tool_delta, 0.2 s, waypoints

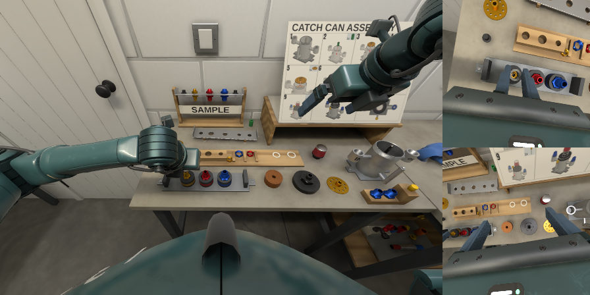R 249 211 331, -5 87 49, 100 0 9, 110. L -107 383 301, 0 87 49, 100 1 -3, 22. Base. Head 0 46. Camera 472, 0 72 70, 100 0 0

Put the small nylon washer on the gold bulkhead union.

R500501500500501500500 L498498503501500498495 B499500500 E499500
